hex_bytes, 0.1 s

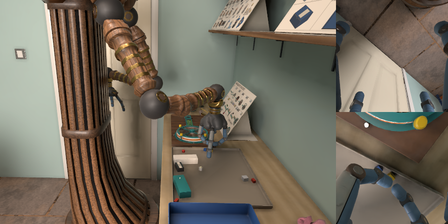R 240 573 1207, 1 100 2, 97 0 -26, 5, tips 0 -12 163, 144 0 160, 0 12 163, -146 0 157. L -441 610 1897, 0 100 0, -1 0 -100, 195, tips 0 110 179, 110 0 179, 0 -110 179, -110 0 179. Base. Camera 611, 1 31 95, 100 -2 0

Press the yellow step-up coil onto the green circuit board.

7FD7FD842800800800FFF8008108008008008008007F1801800800800800800800800800800000800800800800800800800800800800800800800800800
